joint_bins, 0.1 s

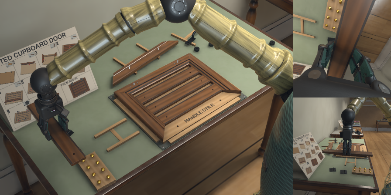R joints 126 8 24 72 -28 -60 72, 915 -127 200, 0 0 -100, 75 66 0, 56. Torso joints 606. Base. Camera 520 857 1361, 5 -71 -70, -100 -8 1

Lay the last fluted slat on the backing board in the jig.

128 128 128 128 128 128 128 101 128 128 128 120
